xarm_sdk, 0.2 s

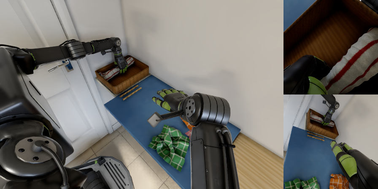R 399 -244 255, 4 8 -100, 49 87 9, 29, tips 56 104 74, 27 143 96, 4 153 102, -18 145 97, -40 122 85. L 582 396 27, 0 47 -88, 0 88 47, 35, tips 18 -16 125, 21 -67 125, 4 -65 126, -12 -65 122, -28 -62 109. Base. Camera 150 -405 669, 44 54 -72, 75 -66 -4
right.set_servo_cartesian([398.6, -243.8, 255.3, 174.7, -0.1, 150.4])
right.set_gripper_position(259)
right.move_thumb(55.6, 103.9, 74.4)
right.move_index(27.0, 143.4, 96.3)
right.move_middle(4.1, 152.9, 102.3)
right.move_ring(-17.9, 144.5, 97.0)
right.move_little(-39.7, 122.5, 85.2)
left.set_servo_cartesian([582.1, 396.3, 26.8, 152.0, -0.2, 179.8])
left.set_gripper_position(313)
left.move_thumb(17.7, -15.6, 124.6)
left.move_index(21.3, -66.8, 124.8)
left.move_middle(4.1, -65.1, 125.8)
left.move_ring(-12.4, -64.5, 122.3)
left.move_little(-27.7, -61.9, 109.0)
base.move(0.0, 0.0, 0.0)

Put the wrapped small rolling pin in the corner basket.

right.set_servo_cartesian([398.7, -243.6, 255.4, 174.7, -0.1, 150.4])
right.set_gripper_position(255)
right.move_thumb(55.7, 103.8, 74.3)
right.move_index(27.0, 143.7, 96.0)
right.move_middle(4.1, 153.5, 101.5)
right.move_ring(-18.0, 145.2, 97.4)
right.move_little(-39.6, 122.6, 85.1)
left.set_servo_cartesian([581.8, 396.6, 24.3, 151.8, -0.1, 179.8])
left.set_gripper_position(181)
left.move_thumb(17.7, -44.6, 117.6)
left.move_index(20.3, -53.8, 121.8)
left.move_middle(4.3, -56.4, 122.1)
left.move_ring(-12.4, -61.5, 121.3)
left.move_little(-27.7, -61.9, 110.0)
base.move(0.0, 0.2, 0.0)
